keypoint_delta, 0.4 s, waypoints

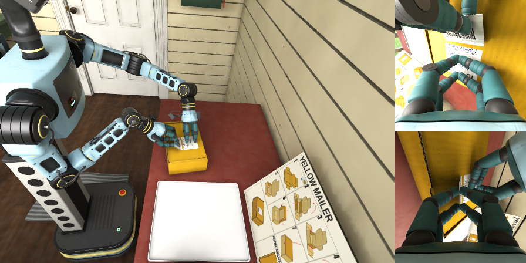R -48 712 670, 73 67 15, 65 -75 14, 0, tips 18 -7 130, 19 6 131, -19 6 131, -19 -7 130. L 26 722 691, 12 82 -56, -16 58 80, 0, tips 18 3 128, 19 -6 131, -19 -8 132, -19 1 128. Base. Camera 1594, 5 69 72, 100 -8 0

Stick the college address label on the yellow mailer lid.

R498497499492510499507493503t500490500i500510500m500510500r500490500 L500506499499500500499500500t500484491i500531479m500533478r500475483 B500500500
